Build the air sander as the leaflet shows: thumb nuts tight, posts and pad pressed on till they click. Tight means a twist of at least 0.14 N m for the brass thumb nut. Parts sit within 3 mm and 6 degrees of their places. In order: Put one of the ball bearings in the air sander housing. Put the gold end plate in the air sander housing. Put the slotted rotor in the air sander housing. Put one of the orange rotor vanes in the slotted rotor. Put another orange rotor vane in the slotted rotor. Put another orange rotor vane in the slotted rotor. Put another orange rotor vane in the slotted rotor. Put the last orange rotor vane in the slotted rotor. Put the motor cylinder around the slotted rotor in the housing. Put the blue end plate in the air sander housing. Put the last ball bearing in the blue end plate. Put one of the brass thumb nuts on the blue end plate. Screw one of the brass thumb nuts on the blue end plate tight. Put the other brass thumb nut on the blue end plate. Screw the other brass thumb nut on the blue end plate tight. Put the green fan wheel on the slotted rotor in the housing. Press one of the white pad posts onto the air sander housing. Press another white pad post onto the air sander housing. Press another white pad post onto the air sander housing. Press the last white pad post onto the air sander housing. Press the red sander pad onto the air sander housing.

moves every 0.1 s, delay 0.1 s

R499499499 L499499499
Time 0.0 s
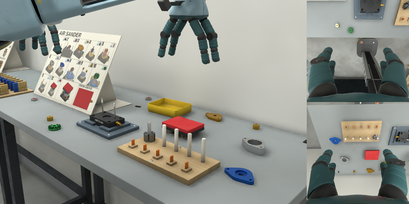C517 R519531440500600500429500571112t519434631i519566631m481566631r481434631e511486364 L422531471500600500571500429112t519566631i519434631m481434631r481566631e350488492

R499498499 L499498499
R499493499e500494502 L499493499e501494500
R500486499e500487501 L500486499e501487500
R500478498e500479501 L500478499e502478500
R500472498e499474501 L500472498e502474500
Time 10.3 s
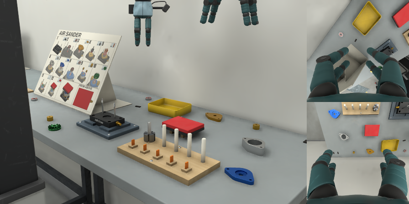C517 R548513469500600500429500571112t519434631i519566631m481566631r481434631e557454393 L490540544498600499485498401038t519527632i519472632m481472632r481528632e418465547

L500572552501546498500t500498499i500502499m500502499r500498499
L499571549501540498500t500501500i500500501m500500501r500500501
L498566542501530498500i500497501m500497501r500503501
L498560534501520499500
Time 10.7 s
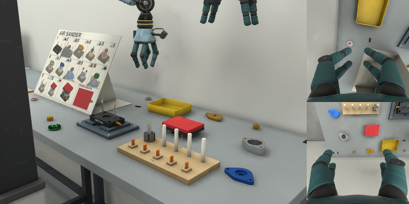C517 R548513469500600500429500571112t519434631i519566631m481566631r481434631e557454393 L491564560499600498439498420031t519524631i519476631m481476631r481524631e425477543

L498551524502511499500
L499543514
L499531507
L498521502
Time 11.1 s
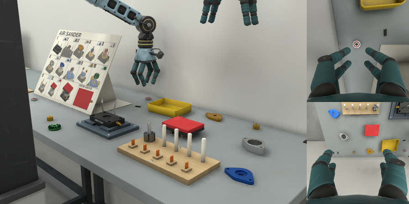C517 R548513469500600500429500571112t519434631i519566631m481566631r481434631e557454393 L491581568499600499429498429033t519525631i519476631m481476631r481524631e433487536

L498511500
hold
hold
hold
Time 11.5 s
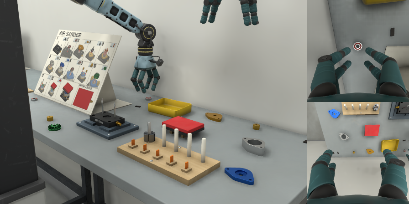C517 R548513469500600500429500571112t519434631i519566631m481566631r481434631e557454393 L491585569499600500429499429033t519525631i519476631m481476631r481524631e435489535

hold
hold
hold
L498498499
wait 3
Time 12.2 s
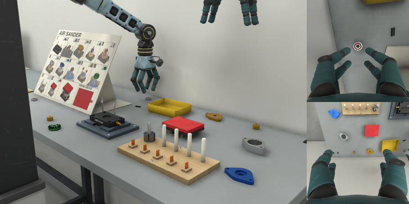C517 R548513469500600500429500571112t519434631i519566631m481566631r481434631e557454393 L491585569500600500429500429033t519525631i519476631m481476631r481524631e434489535

hold
hold
L498499498
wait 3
L498508500e507507494
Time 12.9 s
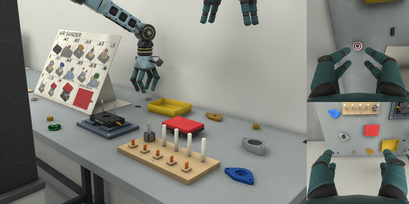C517 R548513469500600500429500571112t519434631i519566631m481566631r481434631e557454393 L490585569500600500429500429033t519525631i519476631m481476631r481524631e434489535

L498517500
L499521500
L499518499500500499500
L499511499
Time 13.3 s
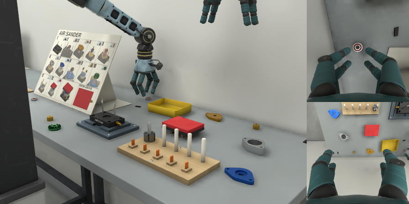C517 R548513469500600500429500571112t519434631i519566631m481566631r481434631e557455393 L490590569500600500429499429033t519525631i519476631m481476631r481524631e439493530

L498506498
hold
Lt500495500i500505500m500505500r500495500
hold
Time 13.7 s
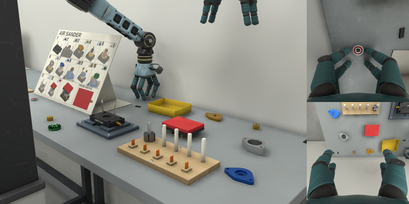C517 R548513469500600500429500571112t519434631i519566631m481566631r481434631e557455393 L490592569500600500429500429032t519525631i519476631m481476631r481524631e440495528

Lt500495500i500505500m500505500r500495500
Lt500495500i500505500m500505500r500495500
Lt500495500i500505500m500505500r500495500
Lt500500499i500501500m500505500r500495500
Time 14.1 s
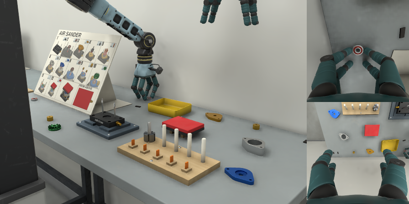C517 R548513469500600500429500571112t519434631i519566631m481566631r481434631e557455393 L490592569500600500429500429022t519519631i519481631m481482631r481518631e440495528

Lt500501499i500500499m500505500r500495500
Li500500499m500505500r500495500
Lm500505500r500495500
Lm500505500r500495500
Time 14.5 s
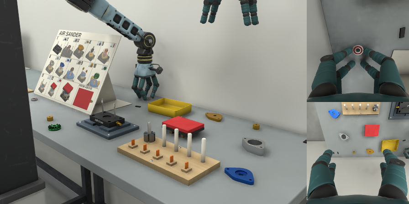C517 R548513469500600500429500571112t519434631i519566631m481566631r481434631e557455393 L490592569500600500429500429023t519520631i519480631m481487631r481513631e440495528

Lt500501500m500505500r500495500
Lm500505500r500495500
Lm500505500r500495500
Lt500495499i500508498m500507497r500493497
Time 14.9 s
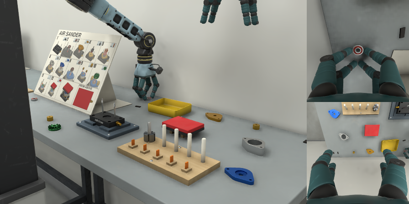C517 R548513469500600500429500571112t519434631i519566631m481566631r481434631e557455393 L490592569500600500429500429024t519521631i519480631m481493631r481507631e440495528

Lt500489497i500517494m500515492r500485492
Lt500499501i500499501m500503500r500497500
Lt500497499i500506498m500509496r500491496
hold
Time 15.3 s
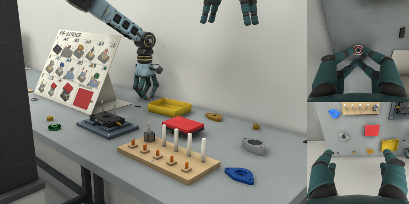C517 R548513469500600500429500571112t519434631i519566631m481566631r481434631e557455393 L490592569500600500429500429018t519518631i519484630m481494631r481506631e440495529

Lt500496498i500507498m500511495r500489495
Lt500496499r500490496
Li500505499m500510496
Li500505499m500511496r500489496
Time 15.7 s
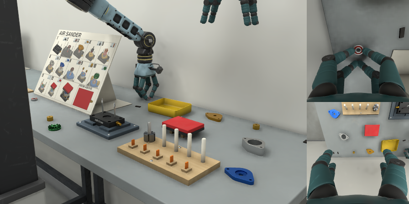C517 R548513469500600500429500571112t519434631i519566631m481566631r481434631e557455393 L491592569501600500429500429013t519516630i519487629m481494631r481506631e440495529

Lt500497500i500505499m500512495r500488495
Lt500496499i500505498m500514494r500487494
Lt500496499i500507498m500515493r500485493
Lt500496498i500508497m500516492r500484492
Lt500496498i500509496m500517491r500483491
Lt500495498i500510496m500518490r500482490
Lt500494498i500511495m500519489r500481489
